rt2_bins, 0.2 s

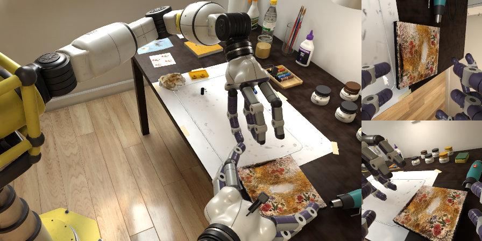R 806 438 901, -2 96 -29, 96 -6 -26, 198, tips 29 -112 235, 29 112 235, -29 112 234, -29 -111 234. L 700 587 900, 59 -40 -70, 57 -41 71, 123, tips 29 74 235, 29 -74 235, -29 -74 235, -29 74 235. Camera 921 -57 1551, -46 57 -68, 78 62 -1

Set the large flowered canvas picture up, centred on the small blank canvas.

0 120 113 146 128 128 128 5 128 128 128 128 128 128 128 128 128 128 128 128 110 126 146 128 128 128 99 128 128 128 128 128 128 128 128 128 128 128 128
